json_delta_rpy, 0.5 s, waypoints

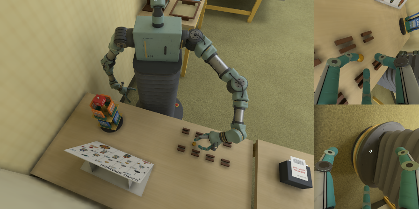R -78 -313 407, -12 48 -87, 42 82 39, 142, tips 0 -82 147, 71 41 147, -71 41 147. L 536 293 805, -3 -74 -67, -3 -67 74, 44, tips 0 30 146, 26 -15 146, -26 -15 146. Base. Camera 913 66 1820, -53 -5 -85, -7 100 -1

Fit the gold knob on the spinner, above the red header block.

{"right": {"position": {"x": -0.1, "y": -0.1, "z": -0.1}, "middle": {"middle_x": 0.1, "middle_y": 0.0, "middle_z": 0.0}}, "left": {"position": {"x": 2.9, "y": -15.7, "z": -17.8}, "rotation": {"roll": 1.9, "pitch": -0.4, "yaw": 32.9}, "thumb": {"thumb_x": 0.0, "thumb_y": 0.3, "thumb_z": 0.0}, "index": {"index_x": 0.0, "index_y": -0.1, "index_z": -0.1}, "middle": {"middle_x": 0.0, "middle_y": -0.1, "middle_z": -0.1}}}
